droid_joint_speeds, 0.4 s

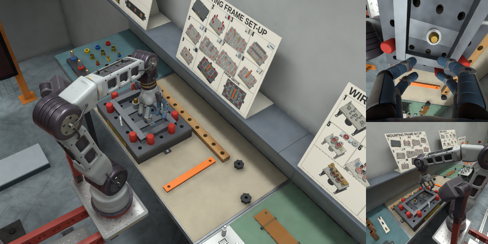R joints -18 -20 121 -10 82 5, 577 37 127, 0 -18 -98, 97 24 -4, 41, tips 18 -29 146, 18 29 146, -18 28 147, -18 -28 146. Torso joints 178. Base. Camera 86 -825 1161, 40 55 -73, 81 -59 0

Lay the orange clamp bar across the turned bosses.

[0.53, -0.07, 0.06, 0.07, -0.11, -1.22, 0.68, 0.000, 0.000, 0.000, 0.000, 0.000, 0.000, 0.000, 0.000, 0.000, 0.000, 0.000, 0.000, 0.000, 0.000, 0.000, 0.000]
